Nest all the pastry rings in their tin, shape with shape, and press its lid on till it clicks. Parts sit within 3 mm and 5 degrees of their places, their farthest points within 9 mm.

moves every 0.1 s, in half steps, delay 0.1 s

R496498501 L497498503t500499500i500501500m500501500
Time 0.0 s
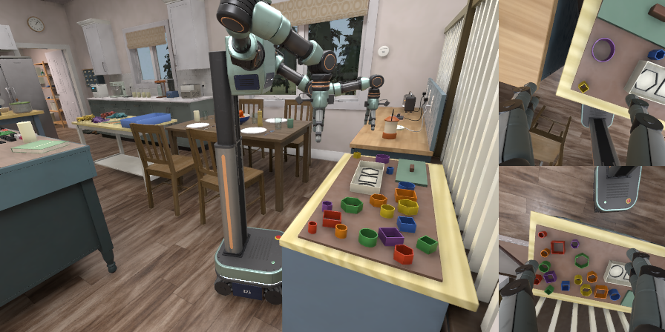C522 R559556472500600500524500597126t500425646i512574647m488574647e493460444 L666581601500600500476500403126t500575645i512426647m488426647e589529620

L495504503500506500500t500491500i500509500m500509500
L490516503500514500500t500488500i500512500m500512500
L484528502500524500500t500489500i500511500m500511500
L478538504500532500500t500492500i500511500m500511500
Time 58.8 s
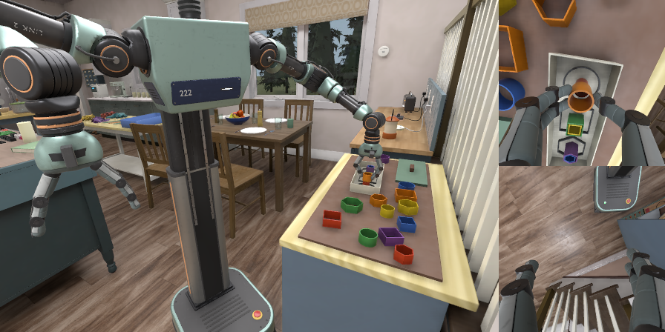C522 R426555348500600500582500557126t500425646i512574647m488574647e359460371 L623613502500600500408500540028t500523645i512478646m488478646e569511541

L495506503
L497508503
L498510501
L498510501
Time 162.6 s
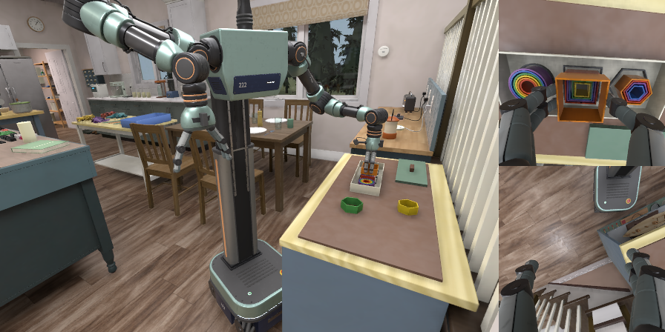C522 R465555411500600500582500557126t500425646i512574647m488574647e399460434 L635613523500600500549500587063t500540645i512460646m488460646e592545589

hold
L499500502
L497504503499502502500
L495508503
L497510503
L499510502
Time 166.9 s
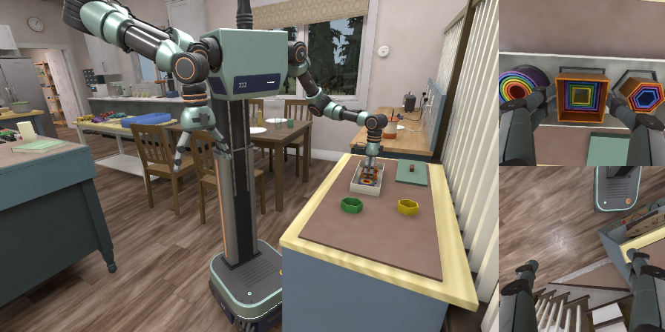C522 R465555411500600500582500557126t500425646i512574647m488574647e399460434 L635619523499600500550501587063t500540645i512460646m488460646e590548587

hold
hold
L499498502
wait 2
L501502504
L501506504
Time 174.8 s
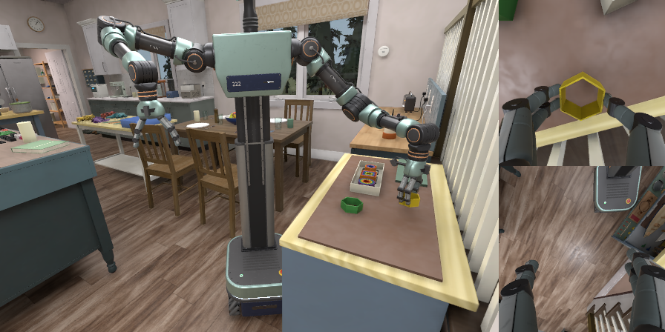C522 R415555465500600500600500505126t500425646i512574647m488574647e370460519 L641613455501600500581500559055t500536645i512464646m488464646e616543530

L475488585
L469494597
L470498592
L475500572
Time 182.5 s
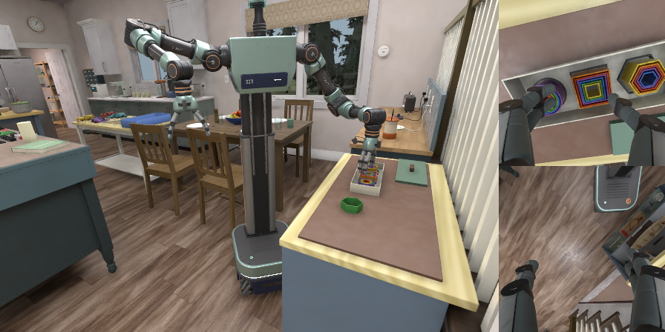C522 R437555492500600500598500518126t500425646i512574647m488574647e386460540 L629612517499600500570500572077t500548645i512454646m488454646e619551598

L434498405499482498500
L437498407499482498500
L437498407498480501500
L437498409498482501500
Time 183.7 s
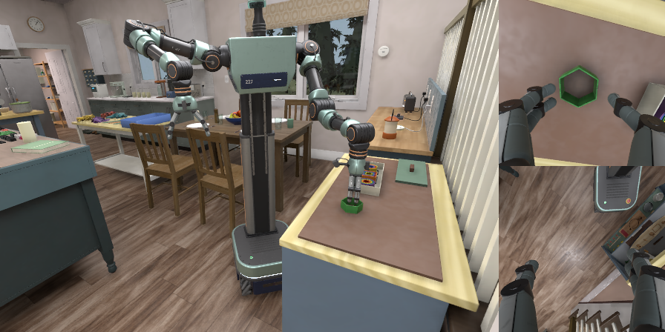C522 R437556492500600500598500518126t500425646i512574647m488574647e385460541 L592614462500600500537500593077t500548645i512454646m488454646e580546541

L501502502
L501498504498500501500
hold
hold
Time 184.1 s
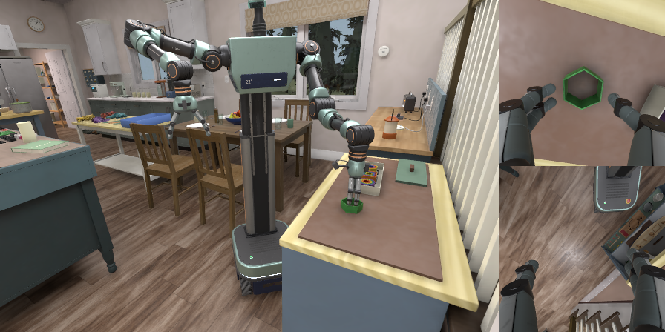C522 R437555492500600500598500518126t500425646i512574647m488574647e385460541 L592615461500600500536500593077t500548645i512454646m488454646e580545539

hold
hold
L503500503
L505498505
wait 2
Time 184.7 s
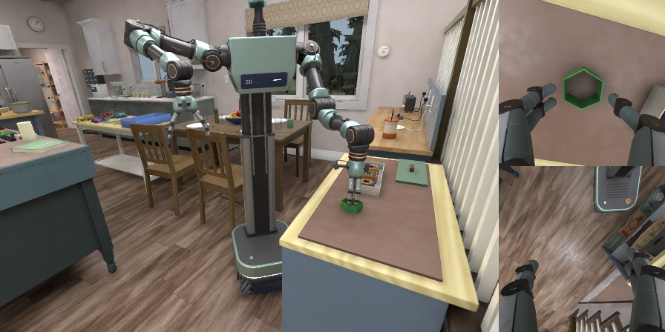C522 R437556492500600500598500518126t500425646i512574647m488574647e385460541 L592615461500600500536500593077t500548645i512454646m488454646e580545539

hold
L501518504
L503536505
L503540505
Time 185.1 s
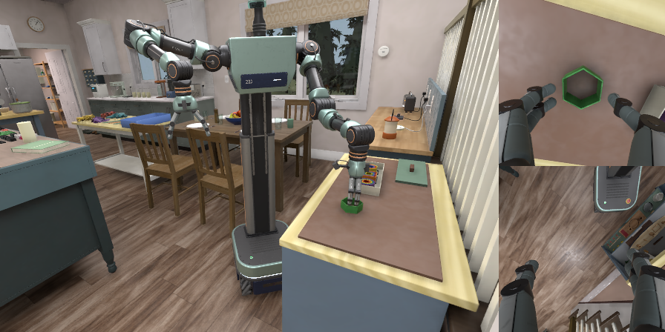C522 R437556492500600500598500518126t500425646i512574647m488574647e385460541 L592616461500600500536500593077t500548645i512454646m488454646e580545539

L503530503
L501516502
hold
hold
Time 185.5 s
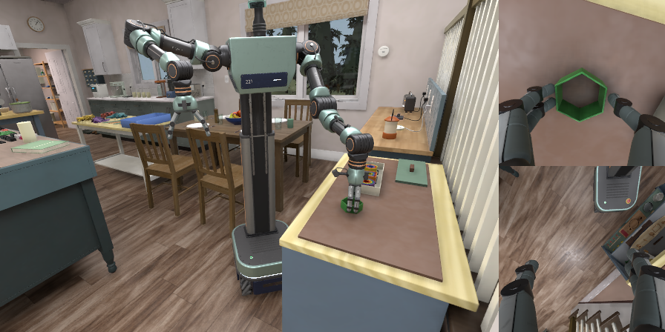C522 R437556492500600500598500518126t500425646i512574647m488574647e385460541 L593623462500600500536500593077t500548645i512454646m488454646e581544538

hold
Lt500494500i500506500m500506500
hold
hold
Lt500495500i500505500m500505500
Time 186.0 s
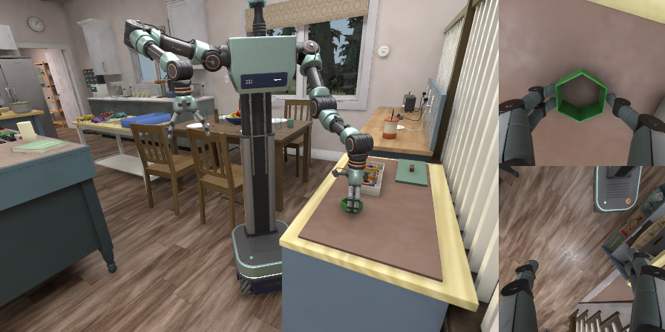C522 R437556492500600500598500518126t500425646i512574647m488574647e385460541 L593623462500600500536500593070t500544645i512457646m488457646e581544538

Lt500498500i500501500m500501500
Lt500494500i500504500m500504500
Lt500490499i500507500m500507500
Lt500489499i500509500m500509500
L501490502t500488498i500510499m500510499
L501474502
L503452503500496500500
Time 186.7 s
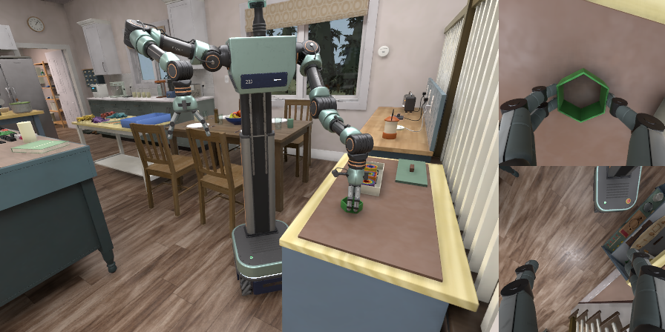C522 R437556492500600500598500518126t500425646i512574647m488574647e385460541 L592622462500600500536500593063t500541645i512460647m488460647e580544538

L506432509500488500500t500488499
L514436523500486500500
L528456544500488500500
L544482565500490500500
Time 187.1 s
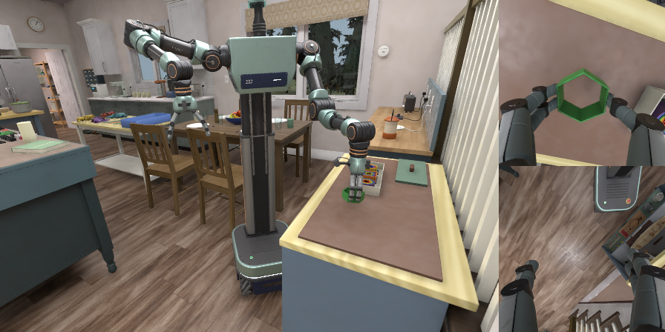C522 R437556492500600500598500518126t500425646i512574647m488574647e385460541 L594610464500600500529500596063t500541645i512461647m488461647e581549544

L557494584500490500500
L561500592501490502500
L564500595501490502500
L563498593500490500500
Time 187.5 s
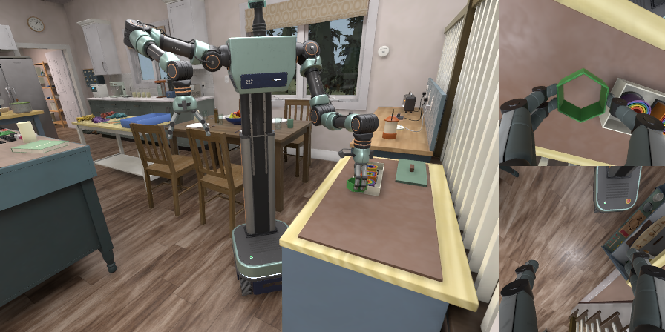C522 R437556492500600500598500518126t500425646i512574647m488574647e385460541 L604609479500600500523500597063t500541645i512461647m488461647e587556557

L564500597502492499500
L561500594502492499500
L563500593500490500500
L563498591500490500500
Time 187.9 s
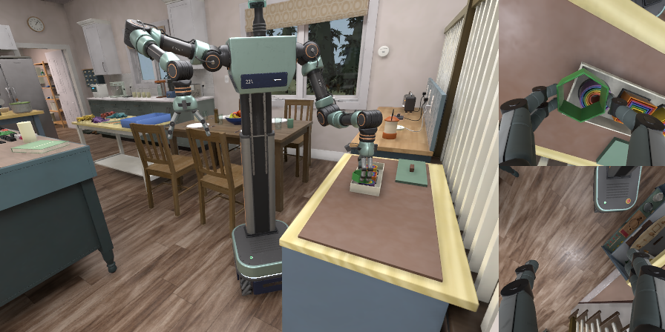C522 R437555492500600500598500518126t500425646i512574647m488574647e386460541 L618609501500600500516500599063t500541645i512461647m488461647e604558581

L561498594500492500500
L564500595500492500500
L564500595501490502500
L563500593501490502500
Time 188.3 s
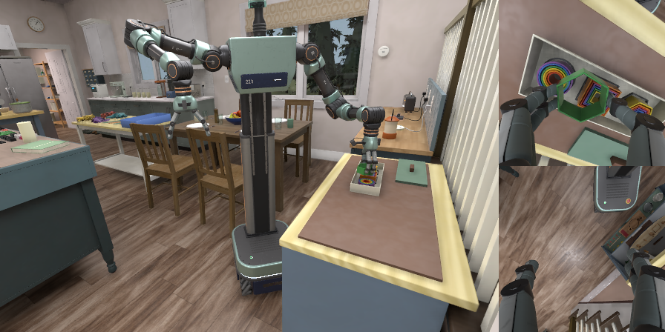C522 R437555492500600500598500518126t500425646i512574647m488574647e386460541 L629609517501600500511500599063t500541645i512461647m488461647e618552596

L562498596500490500500
L558502590500492500500
L549508576500492500500
L537512556500492500500
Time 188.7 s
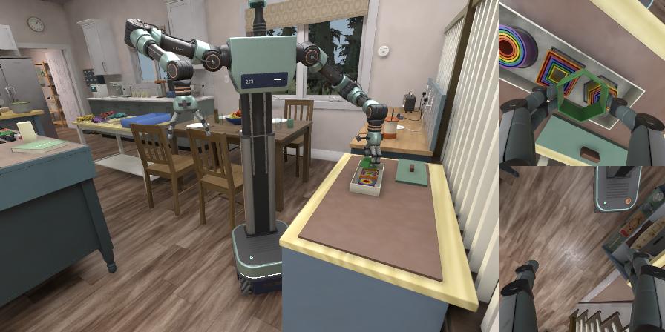C522 R437555493500600500598500518126t500425646i512574647m488574647e386460540 L643610538500600500503500600063t500541645i512461647m488461647e639524615

L523510533500494500500
L510508516
L504506507502498499500
hold
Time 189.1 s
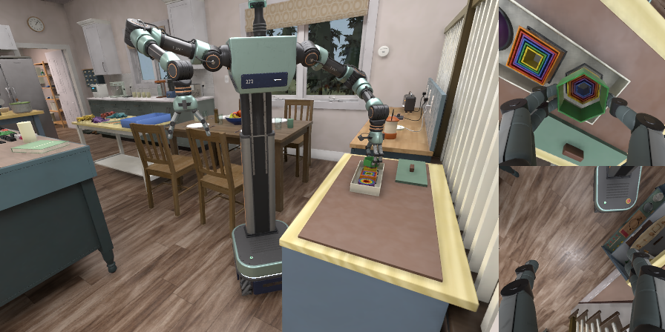C522 R437555492500600500598500518126t500425646i512574647m488574647e386460540 L647612544500600499500501600063t500541645i512461647m488461646e642519616

L499500502500500500500
hold
hold
hold
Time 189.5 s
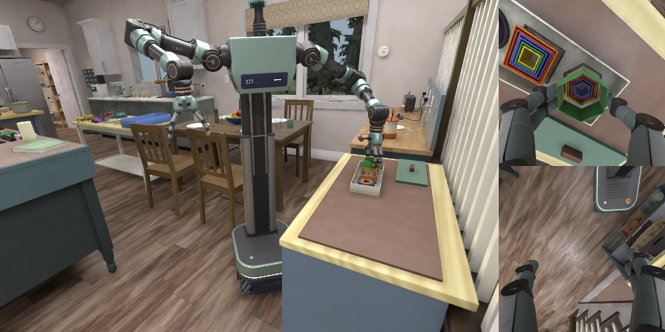C522 R437555492500600500598500518126t500425646i512574647m488574647e386460540 L647613544500600500499500600063t500541645i512461647m488461646e641520616

hold
hold
L498498501
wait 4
L499502502499500502500
L499506502
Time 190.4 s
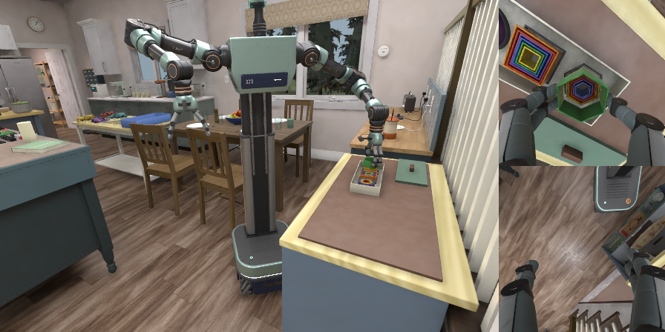C522 R437555492500600500598500518126t500425646i512574647m488574647e386460540 L647613544499600500499500600063t500541645i512461647m488461647e641520616

L501508502
L501508502
L501510502
L501510502
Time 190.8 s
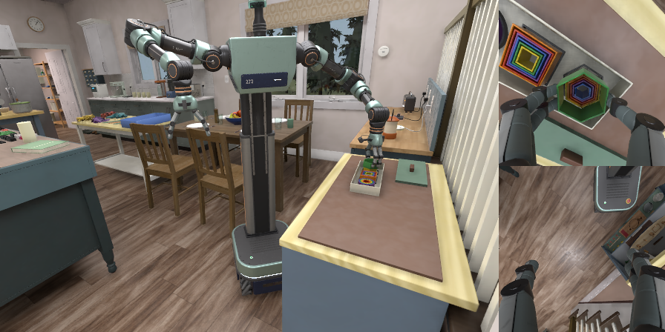C522 R437555492500600500598500518126t500425646i512574647m488574647e386460540 L647615544499600500499500600063t500541645i512461647m488461646e640522616

L500510500
L501510502
L499510502
L499510502
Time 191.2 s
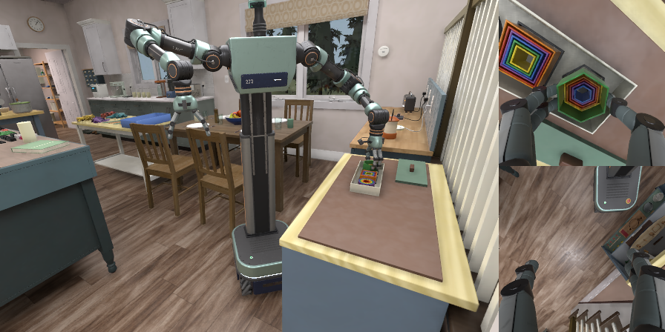C522 R437555492500600500598500518126t500425646i512574647m488574647e386460540 L647618544499600500499500600063t500541645i512461647m488461646e638526616

L499510502
L501510502
L501510502
L501510502
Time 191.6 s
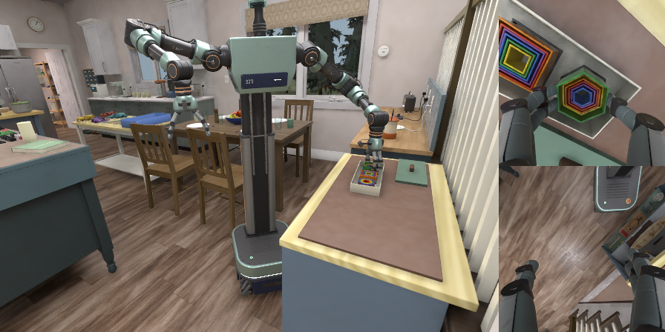C522 R437555493500600500598500518126t500425646i512574647m488574647e386460540 L647620544499600500499500600063t500541645i512461647m488461646e636529616

L499510502
L500508500
L498504501
hold
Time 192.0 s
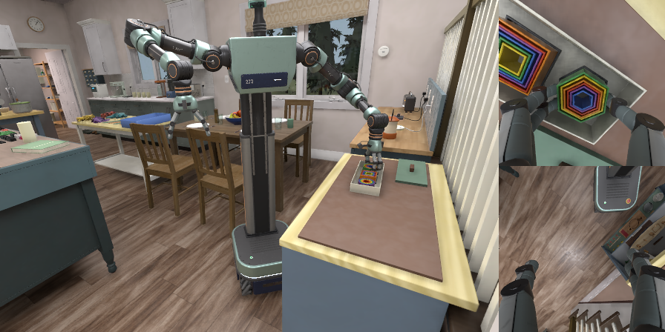C522 R437555493500600500598500518126t500425646i512574647m488574647e386460540 L647622544499600500499500600063t500541645i512461647m488461646e634531616

hold
L501500502t500493500i500505500m500505500
Lt500499500i500501500m500501500
Lt500501500i500499500m500499500
Lt500502500i500497500m500497500
Lt500503500i500496500m500496500
L501492502500498500500t500504500i500495500m500495500
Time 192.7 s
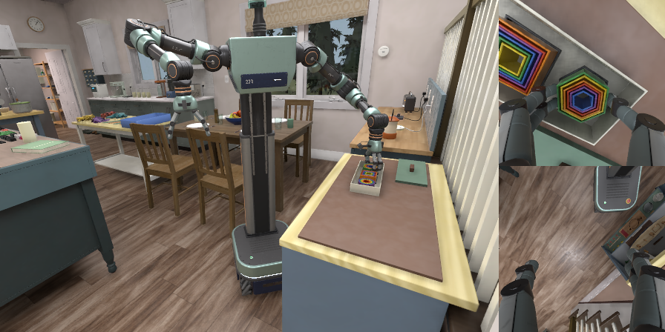C522 R437555492500600500598500518126t500425646i512574647m488574647e386460540 L647622544499600500499500600069t500543646i512458647m488458647e634532616

L504462501500492500500
L513434501501484498500i500498500m500498500
L527440499501474498500
L539470498500466500500
